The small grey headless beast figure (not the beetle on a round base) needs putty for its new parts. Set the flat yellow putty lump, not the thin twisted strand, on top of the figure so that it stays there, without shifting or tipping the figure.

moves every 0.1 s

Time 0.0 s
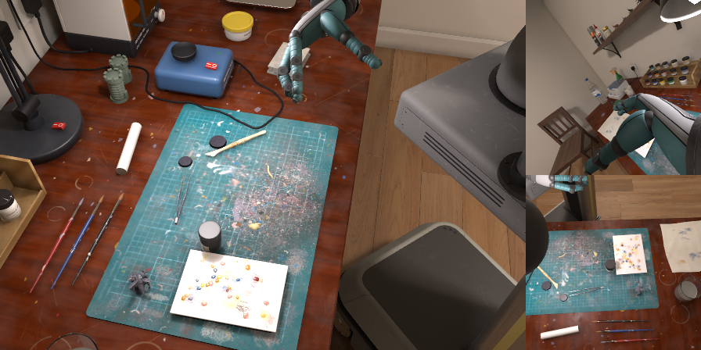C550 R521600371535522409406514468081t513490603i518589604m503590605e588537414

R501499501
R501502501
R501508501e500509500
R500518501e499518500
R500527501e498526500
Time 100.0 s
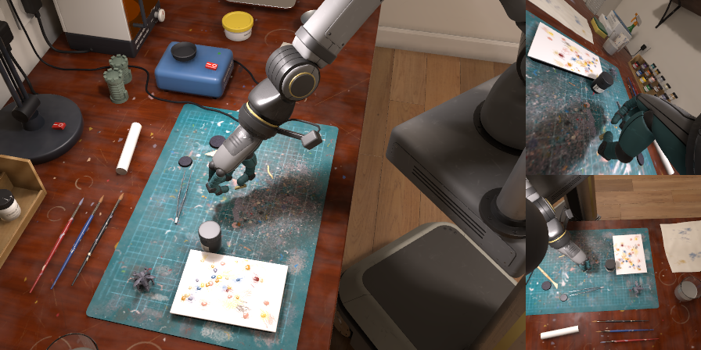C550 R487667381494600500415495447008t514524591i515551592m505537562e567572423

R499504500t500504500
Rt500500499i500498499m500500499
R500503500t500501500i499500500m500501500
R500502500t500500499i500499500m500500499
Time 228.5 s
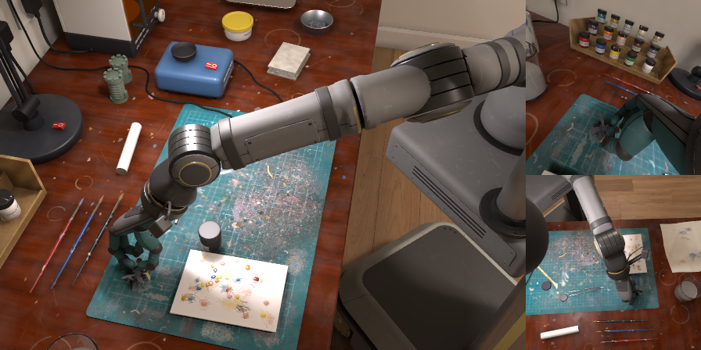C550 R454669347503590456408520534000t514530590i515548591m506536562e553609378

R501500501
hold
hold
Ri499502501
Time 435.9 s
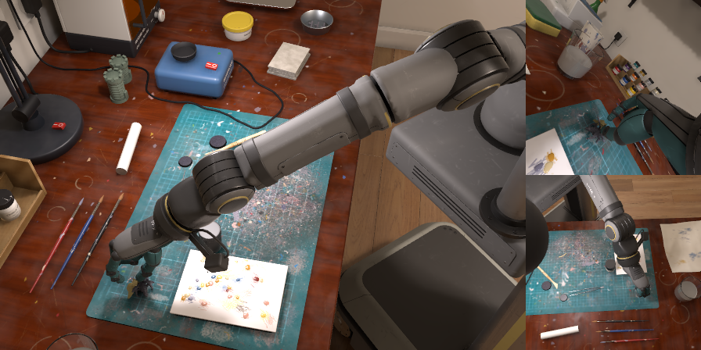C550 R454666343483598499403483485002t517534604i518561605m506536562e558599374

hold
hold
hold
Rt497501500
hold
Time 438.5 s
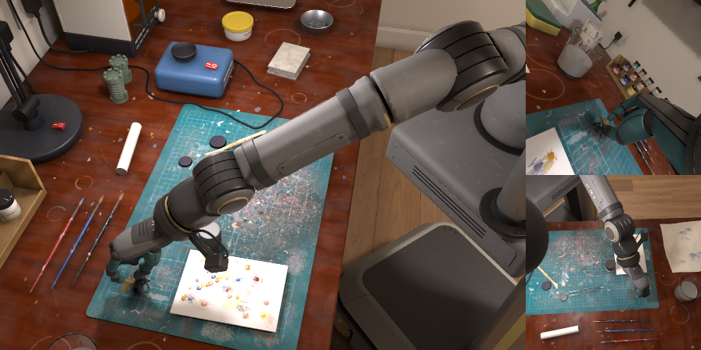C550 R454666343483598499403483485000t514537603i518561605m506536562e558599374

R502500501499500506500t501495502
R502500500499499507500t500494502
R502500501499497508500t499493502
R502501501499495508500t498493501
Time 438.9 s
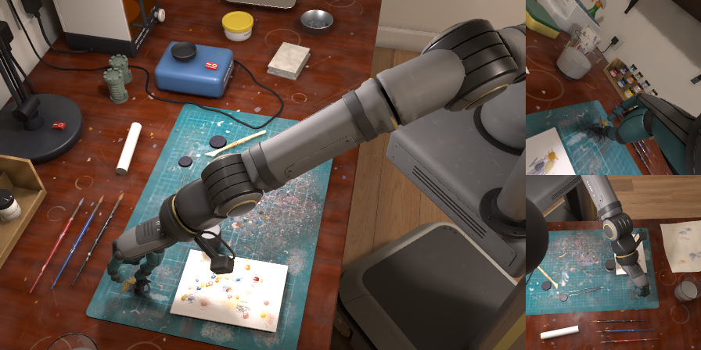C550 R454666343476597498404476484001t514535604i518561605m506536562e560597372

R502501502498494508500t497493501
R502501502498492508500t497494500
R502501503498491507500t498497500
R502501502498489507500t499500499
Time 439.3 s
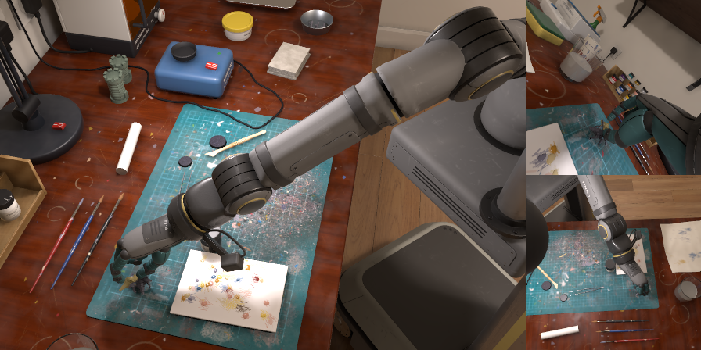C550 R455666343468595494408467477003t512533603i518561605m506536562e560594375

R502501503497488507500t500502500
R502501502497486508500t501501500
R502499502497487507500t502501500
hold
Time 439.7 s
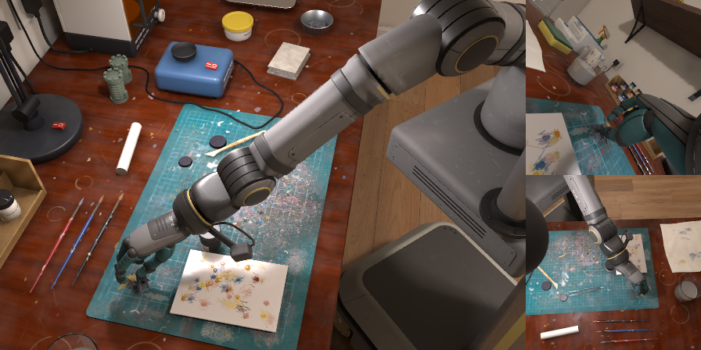C550 R455666344462592488415460466000t513536602i518561605m506536562e556591383

R500498500
Rt500499500
Rt496500500
Rt495500500
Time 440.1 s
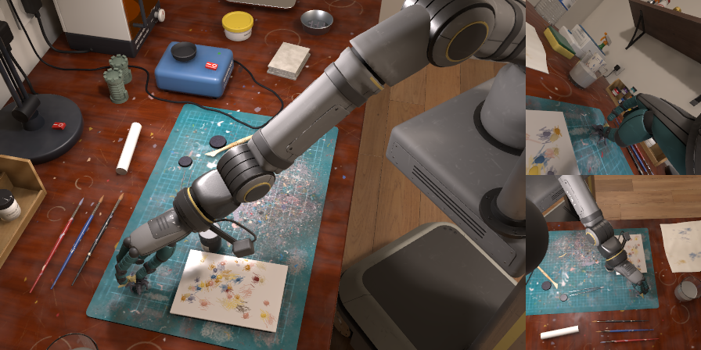C550 R455666343461591485417458463001t513536603i518561605m506536562e555591386

Rt496501500
hold
hold
Rt499500500i500496500
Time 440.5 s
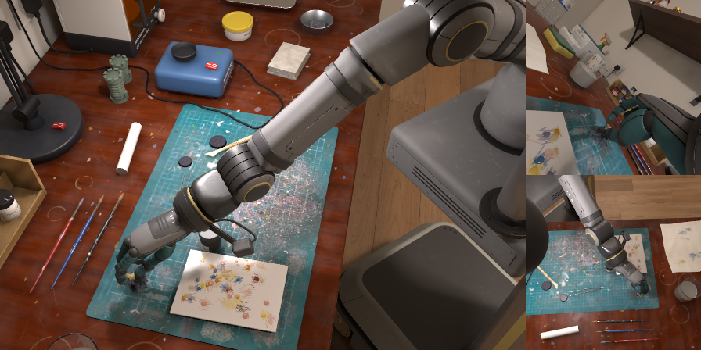C550 R455666343461591485417458463000t509537603i518561605m506536562e555591386

hold
Ri500497500
hold
hold
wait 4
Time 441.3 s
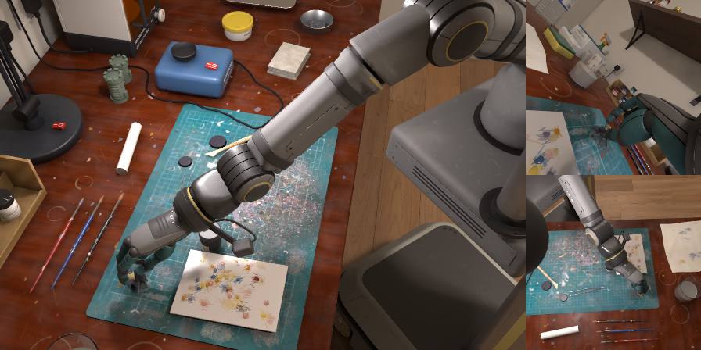C550 R455666343461591485417458463000t508536603i518557605m506536562e555591386

R501499501501500498500
R500499501501500497500
R500499501502500495500t501500500
R499499501502500494500
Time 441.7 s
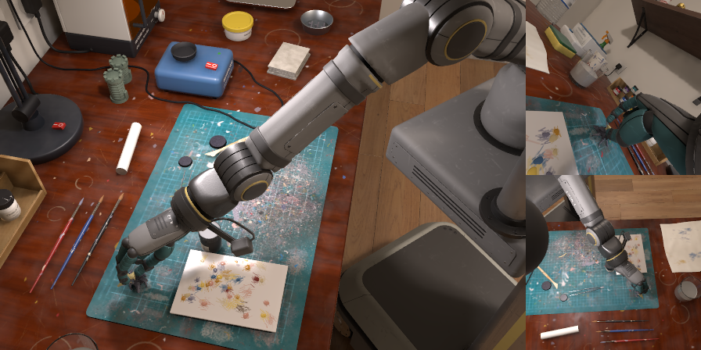C550 R455666343464592486416461463000t509537602i518557605m506536562e555591387

R500499501502500495500t500500499
Rt501500500
Rt499500500
hold
hold
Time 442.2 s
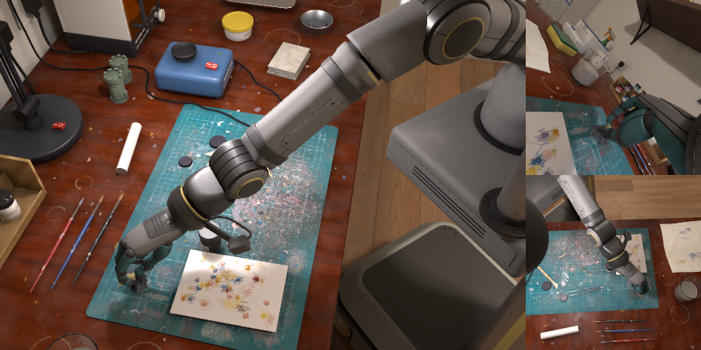C550 R455666343467594488414465462000t508537602i518558605m506536562e554592388

Ri499499500
hold
Ri499498500
Ri500498500
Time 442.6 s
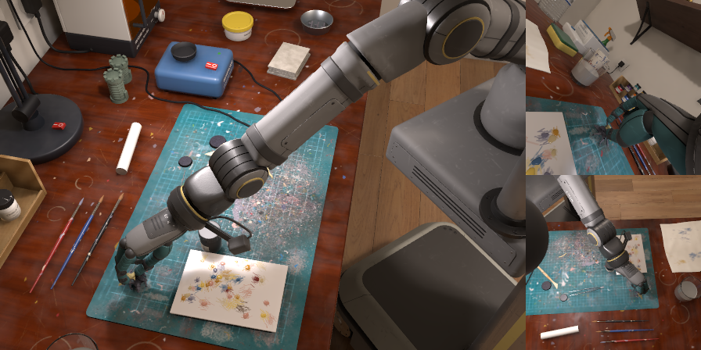C550 R455666343467594488414465462000t508537602i517558605m506536562e554592388

R500499501500500499500i501498500
R500499501501500497500
R499499501502500495500i501498499
R499499500503500494500i501500499
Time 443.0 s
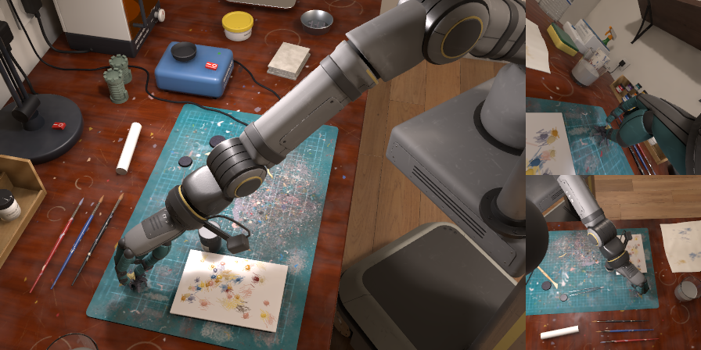C550 R455666343469594488414467462000t508537602i518557606m506536562e554592388

R499499500503500495500i501501499
R500499500i500501500
R501499501501500498500t502499500i499501500
Rt501500500i498501501
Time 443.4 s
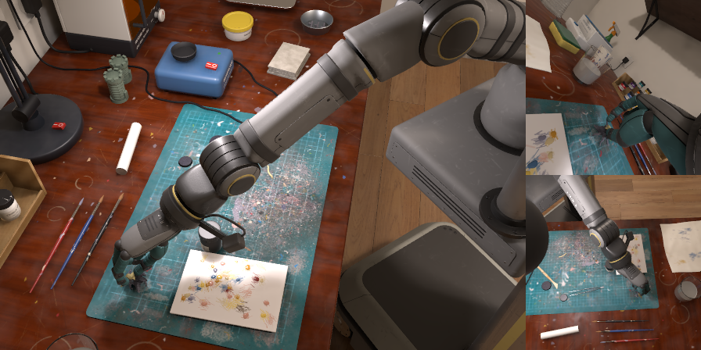C550 R455666343474596491412472461000t508537602i518558605m506536562e553593388

Ri497499501
Rt499500500i498497501
hold
R500500501i501495499
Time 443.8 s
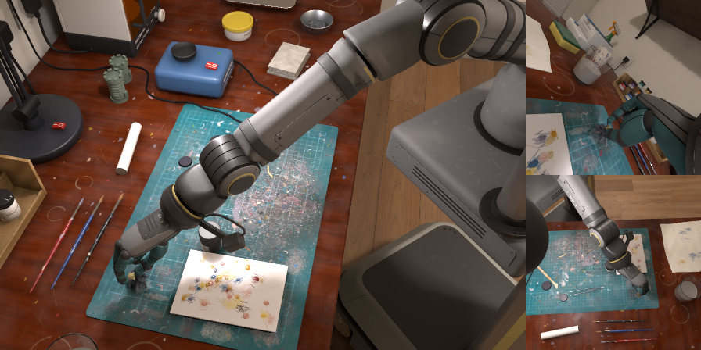C550 R455666343474596491412473461000t508537602i516558606m506536562e553593389

Rt503493502i503498499
Rt504493502i503501499
Ri503502499
Rt504493502i502503499
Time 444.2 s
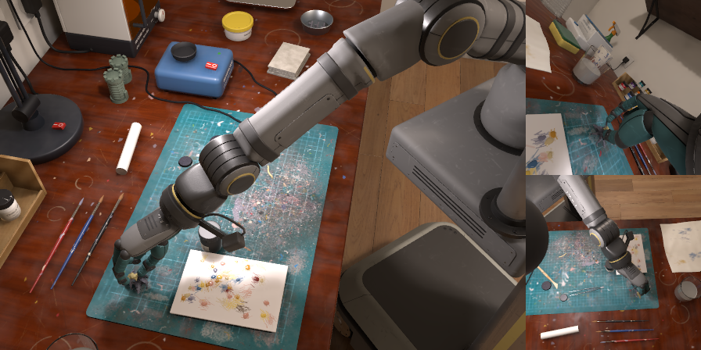C550 R455666343474596491412473461002t511532604i519557605m506536562e553593389

Rt505491503i500501500
Rt505489503i498500501
Rt504489503i498499501
Rt501490501
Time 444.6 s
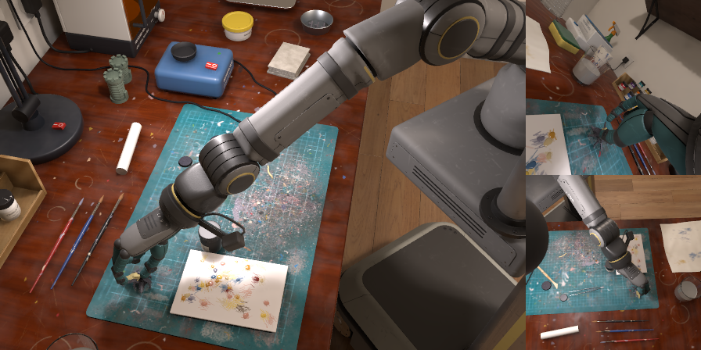C550 R455665343474596491412472461007t516528605i518559606m506536562e553593389

Rt497493501
Rt494496500
Rt492498499
Rt492499499
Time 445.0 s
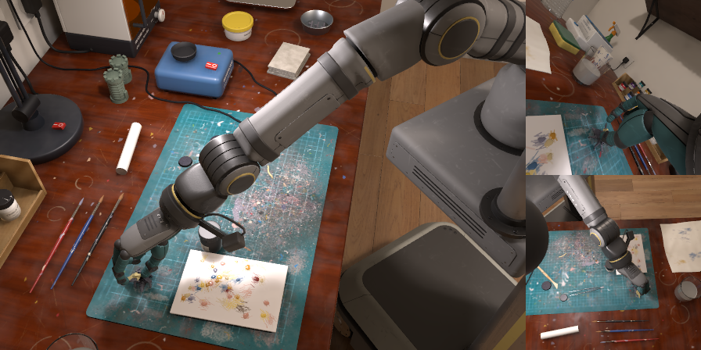C550 R455665343474596491412473461007t512528605i518558606m506536562e553593389

Rt493500499
Rt498503499
Rt504505499
Rt510506499
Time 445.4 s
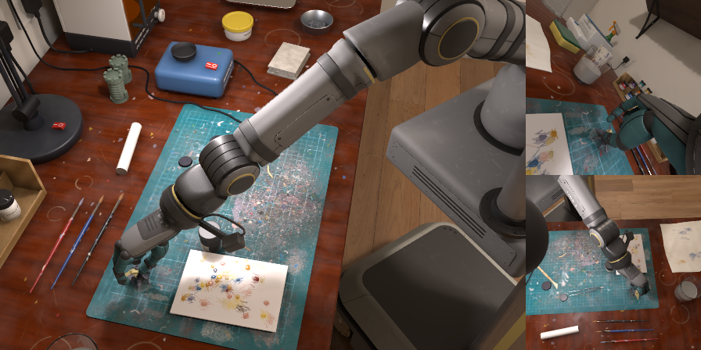C550 R455666343474596491412473461004t508531603i518558606m506536562e553593389

Rt512505499
Rt511503500
Rt508500500i500499499
Rt499495502i500499500
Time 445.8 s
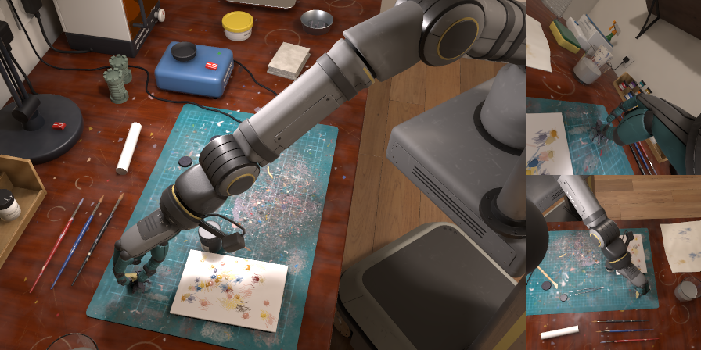C550 R455666343474596491412473461000t521535603i518558605m506536562e553593389

Rt490491503
Rt486487502
Rt484485501
Rt485487500
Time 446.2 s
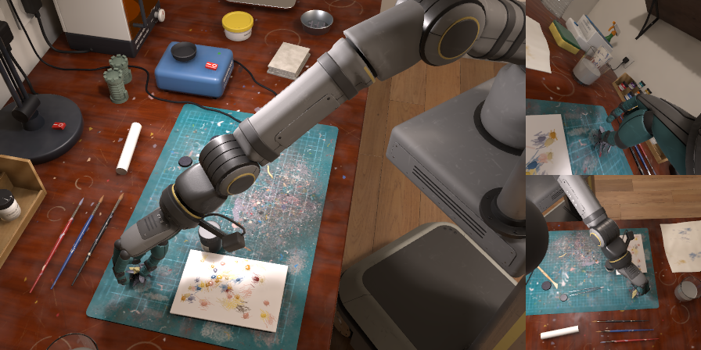C550 R455665343474596491412472461007t509527605i518557606m506536562e553593389

Rt491491500
Rt502498501
Rt509506500
Rt512510500
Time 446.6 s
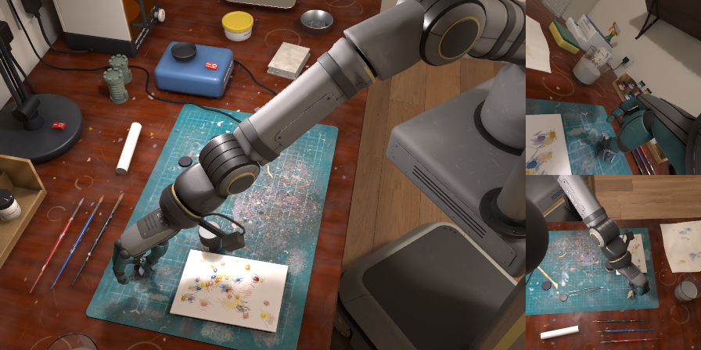C550 R455666343474596491412473461011t504524605i518557606m506536562e553593389

Rt513513499
Rt513512497
Rt512507498
Rt503499500
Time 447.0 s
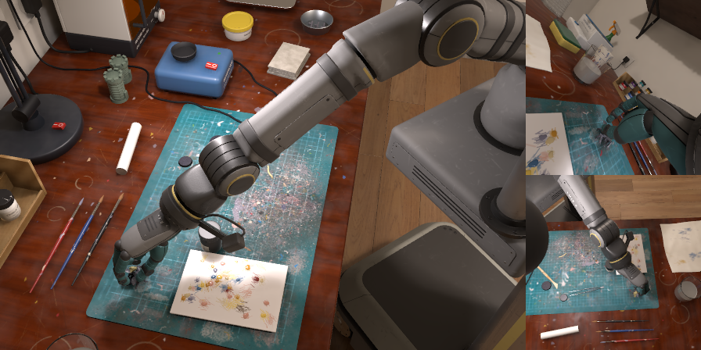C550 R455666343474596491412473461000t518537603i518557606m506536562e553593389

Rt495494502
Rt492493502
Rt494495501
hold
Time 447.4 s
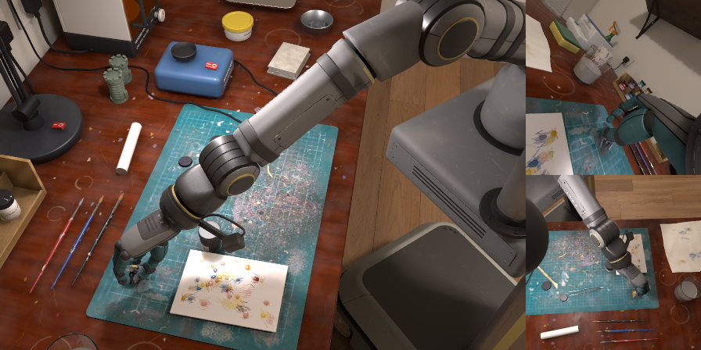C550 R455666343474596491412473461002t515532604i518557606m506536562e553593389

Rt496496500
Rt495495500
Rt495494500
hold
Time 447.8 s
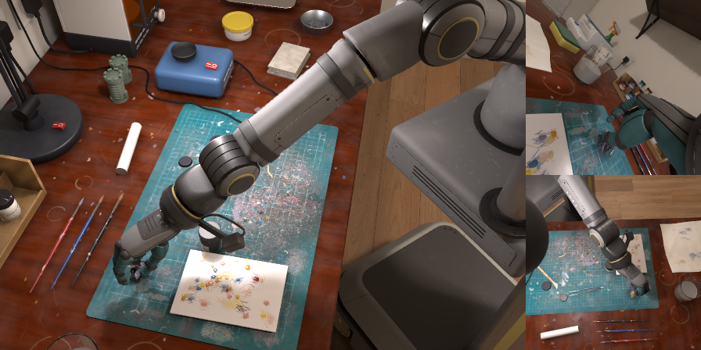C550 R455666343474596491412473461007t510528604i518557606m506536562e553593389

Rt501498500
Rt503503500
hold
hold
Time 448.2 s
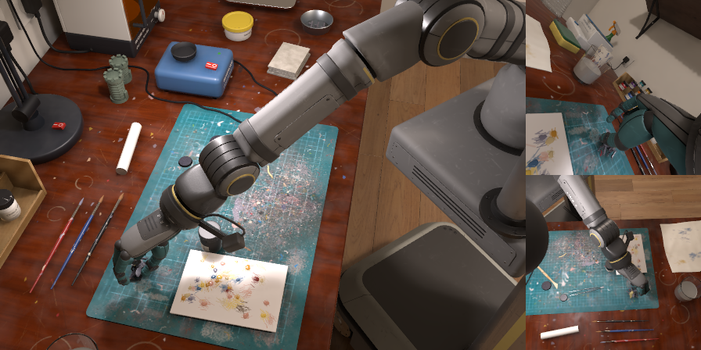C550 R455666343474596491412473461007t511528604i518557606m506536562e553593389

R501497500t501502500
R501495499t501501500
R502491498
R502488498
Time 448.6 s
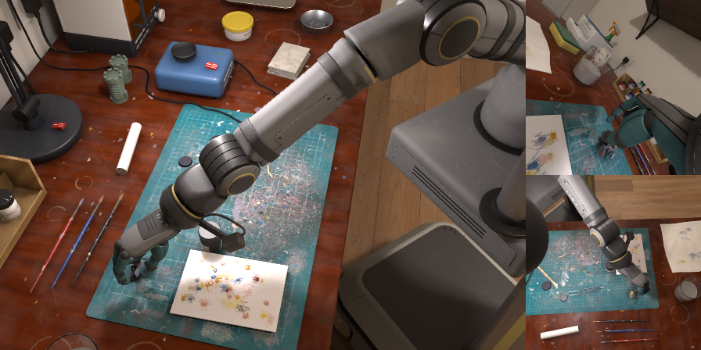C550 R455665343474596491412473461005t512529604i518557606m506536562e554592388

R504483500
R506478503
R509476506
R509477509
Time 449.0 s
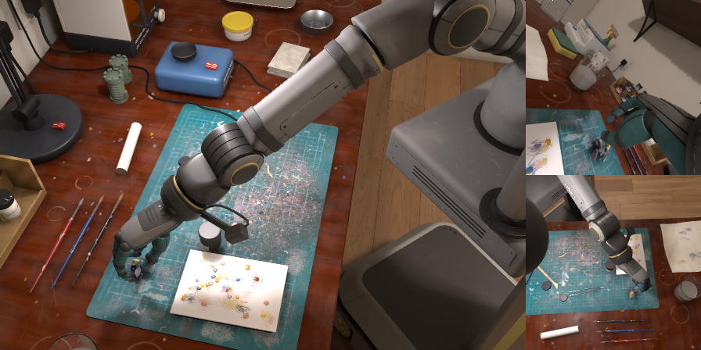C550 R456659343474596491412473461005t512529604i518557606m506536562e556588389

R507484508
hold
hold
hold
